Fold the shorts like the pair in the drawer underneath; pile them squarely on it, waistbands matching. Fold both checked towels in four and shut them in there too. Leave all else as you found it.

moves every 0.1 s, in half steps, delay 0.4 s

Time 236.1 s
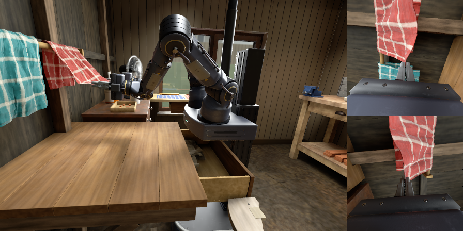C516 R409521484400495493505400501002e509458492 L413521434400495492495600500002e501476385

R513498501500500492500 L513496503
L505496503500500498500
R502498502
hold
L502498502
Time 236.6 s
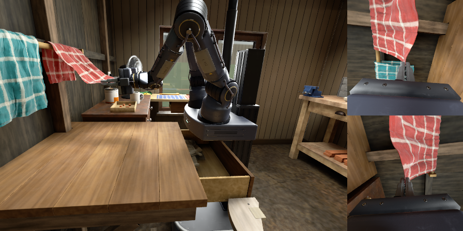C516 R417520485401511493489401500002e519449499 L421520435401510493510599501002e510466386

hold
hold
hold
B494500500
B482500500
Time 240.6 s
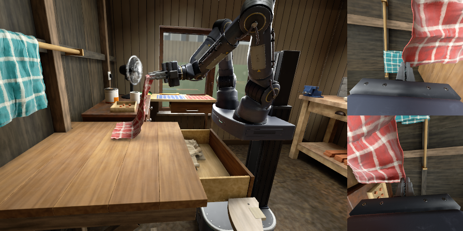C516 R464511493403518483482402496002e570442519 L473511444403517483517598504002e563457398

R498462517502488491500e506496583 L521462520502488491500
R497462515503488493500e508500572 L521462520500488492500
R497462515503488493500e510502563 L519462520500488492500
R497462515502488491500e511502553 L519462520502488491500
R497460515502488491500e512502545 L521462520502488491500
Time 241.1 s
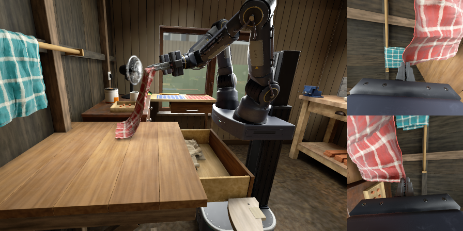C516 R462501498408526473475404492002e573439540 L478500450408526472525597508002e565453403

R499464515501488494500 L521464520503490493500
R499472513501490494500 L516470517503492493500
R500480508501494496500 L513478512501494496500
R502488502 L507490505500496498500
hold
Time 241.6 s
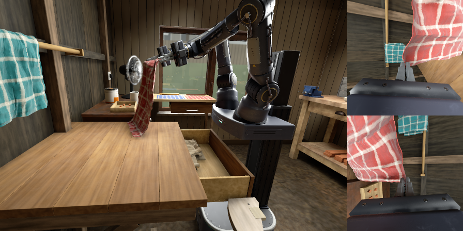C516 R461492501412532464470405488002e576440554 L482491455412532464530595512002e566450408

hold
hold
hold
hold
R502500498 L503498497
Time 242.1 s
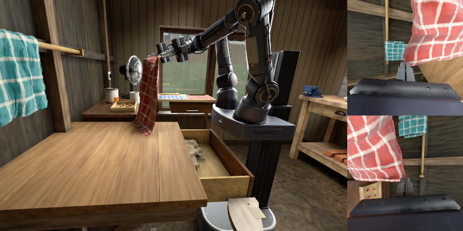C516 R460489502414534462469406486002e577440556 L484489456414534462532594513002e565450410

hold
R502498498 L502498498
hold
hold
hold
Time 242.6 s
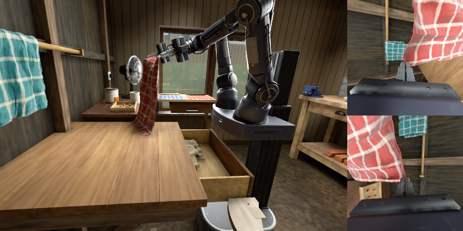C516 R460490502414534462469406486002e576440555 L484489456414534462531594513002e565450409

hold
hold
hold
R504490499e500494500 L502492500e500494500
R504476499e500478500 L502476500e500480500
R504460499e500464498 L504458499e500464500
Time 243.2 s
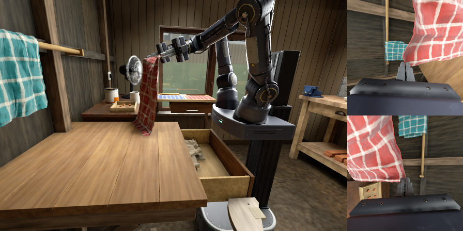C516 R460490502414534462469406487002e576440555 L484489456414534462531594513002e565450409

R502448500e501456496 L504448501e502456500
R502446500e503456495 L502448500e502456500
R502452500e502456498 L502452500e500458500
R502458502e498458500 L502458500e498458500
R502466502e495460503 L502466502e494460501
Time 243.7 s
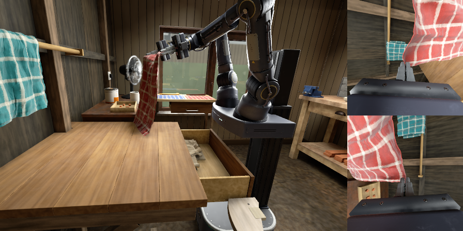C516 R460484502414534462469406487002e577433555 L484482456414534462531594513002e566443409

R502482502e493472504 L502482502e494474499
hold
hold
hold
R504496499
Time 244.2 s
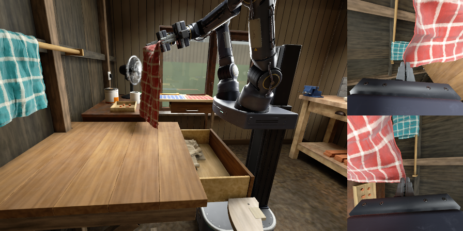C516 R460473502414534462469406486002e577423555 L483471456414534462531594513002e565433409

L504498499
hold
hold
hold
B500499506
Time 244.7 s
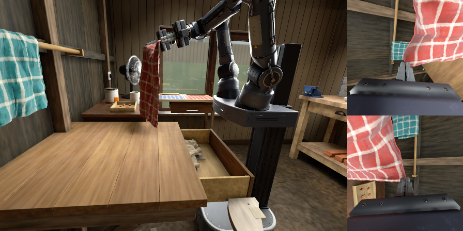C516 R460473502414534462469406486002e577423555 L483472456414534462531594513002e565433409

B499498517
B499496532
B498494544
B498492555
B498491563
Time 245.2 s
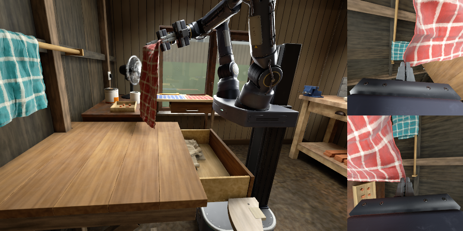C516 R460473500414534461469406486002e575423555 L484472455415534461531594514002e567433409

B498490572
B497490575
B497490577
B497490576
B498490574
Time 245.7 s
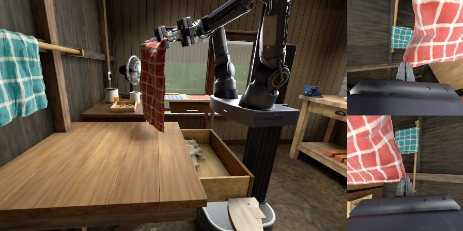C516 R462473475423534445472406481002e563423550 L493472435424534445528594519002e585433405

B498490567
B498492557
B498494548
B499496536
B499497523
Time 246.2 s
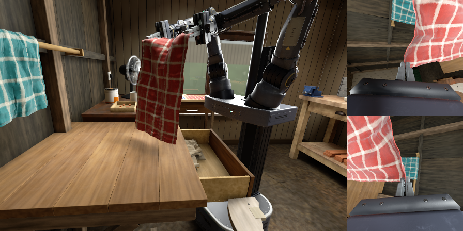C516 R473473437443534425479406473002e549423540 L515472408443534425521594527002e609433407

hold
hold
hold
hold
hold
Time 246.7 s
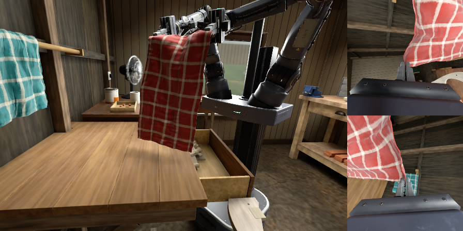C516 R480473424452534419482406471002e544423535 L526472400452534419518594529002e620433409

hold
hold
hold
hold
hold
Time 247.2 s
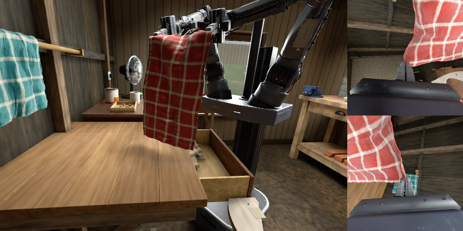C516 R480473424452534419482406471002e544423535 L526472400452534419518594529002e619433409

hold
hold
hold
hold
hold
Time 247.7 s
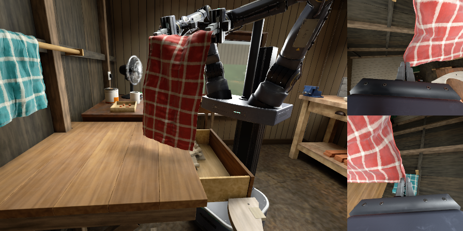C516 R480473424452534419482406471002e544423535 L526472400452534419518594529002e619433409

hold
hold
hold
hold
hold
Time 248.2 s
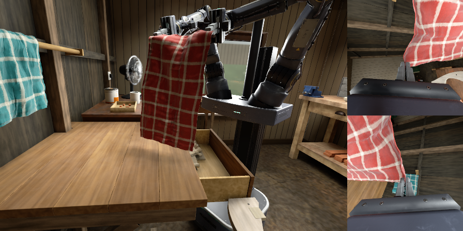C516 R480473424452534419482406471002e544423535 L526472400452534419518594529002e619433409

hold
hold
hold
hold
hold
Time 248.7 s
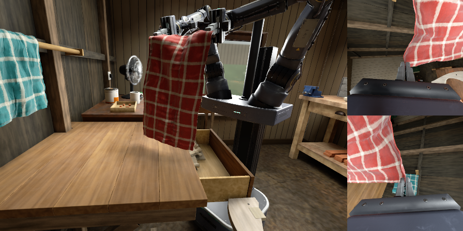C516 R480473424452534419482406471002e544423535 L526472400452534419518594529002e619433409

hold
hold
hold
hold
hold
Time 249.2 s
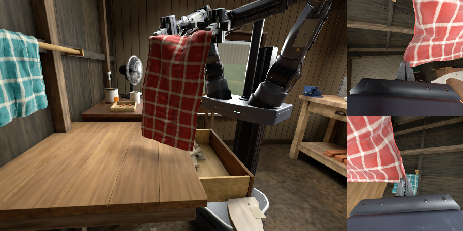C516 R480473424452534419482406471002e544423535 L526472400452534419518594529002e619433409

hold
hold
hold
hold
hold
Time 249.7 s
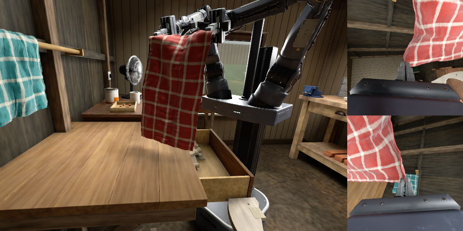C516 R480473424452534419482406471002e544423535 L526472400452534419518594529002e619433409

hold
L503498503
R498500502502496500500 L503498512500496500500
R493500506502490500500 L500498520502490500500
R490498508502488500500 L498500527502488500500
R488496511500486500500 L499500531502486500500
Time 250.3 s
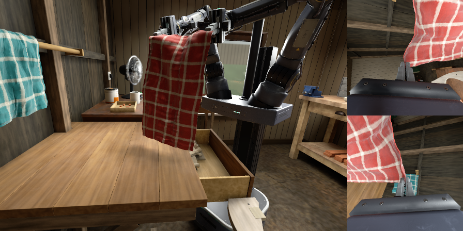C516 R480473424452534419482406471002e544423535 L526471400452534419518594529002e619433409

R493496508502484500500 L501498533500486500500
R490498510502482500500 L500498537502484500500e452502523
R488498511502480500500e459524527 L501500543502480500500e450498535
R486498513502480500500e466522522 L500498547502480500500e451496546
R490496512502480500500e476516513 L500498545502480500500e455496547
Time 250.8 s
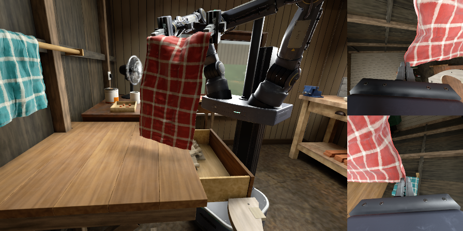C516 R477473426462536415485407467002e535427541 L525472408462535415515594532002e610434411

R493498514502480500500e481512508 L500498545502480502500e456496551
R495498513502480500500e484510503 L500500547502480502500e458498552
R494500511502480500500e485508499 L500500547502480500500e461500554
R494500511502482500500e485508497 L500500545502482500500e464502553
R497498513502482502500e485510499 L500500545502482500500e469502554
